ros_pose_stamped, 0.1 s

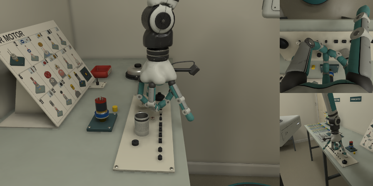R 399 306 896, 0 0 -100, 55 84 0, 3, tips 0 -9 133, 102 -33 139, 7 8 133, -7 7 133, -98 -32 141. Camera 161 889 1212, 42 -82 -39, -90 -44 -3
pose: {position: {x: 0.3988, y: 0.3061, z: 0.8955}, orientation: {x: 0.286, y: 0.958, z: -0.002, w: 0.000}}
gripper: {position: 0.0030}
thumb: {thumb_x: 0.0000, thumb_y: -0.0085, thumb_z: 0.1325}
index: {index_x: 0.1016, index_y: -0.0332, index_z: 0.1388}
middle: {middle_x: 0.0066, middle_y: 0.0077, middle_z: 0.1333}
ring: {ring_x: -0.0067, ring_y: 0.0072, ring_z: 0.1333}
little: {little_x: -0.0975, little_y: -0.0315, little_z: 0.1408}

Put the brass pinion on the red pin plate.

pose: {position: {x: 0.4359, y: 0.3244, z: 0.9223}, orientation: {x: 0.305, y: 0.952, z: -0.002, w: 0.000}}
gripper: {position: 0.0000}
thumb: {thumb_x: 0.0000, thumb_y: -0.0054, thumb_z: 0.1302}
index: {index_x: 0.1027, index_y: -0.0333, index_z: 0.1382}
middle: {middle_x: 0.0032, middle_y: 0.0051, middle_z: 0.1301}
ring: {ring_x: -0.0035, ring_y: 0.0042, ring_z: 0.1307}
little: {little_x: -0.0943, little_y: -0.0305, little_z: 0.1425}
